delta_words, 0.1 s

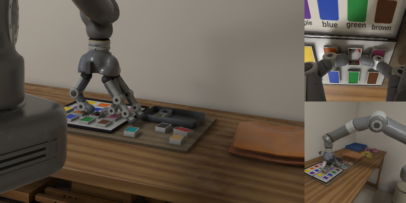R -130 346 1243, 1 100 -1, 94 -2 -33, 20, tips 0 -24 158, 30 115 165, 0 19 160, -30 114 166. Camera 374, 1 24 97, 100 -6 0

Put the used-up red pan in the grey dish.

R up 6 close 15t500503499i500496503m500495498r500499501
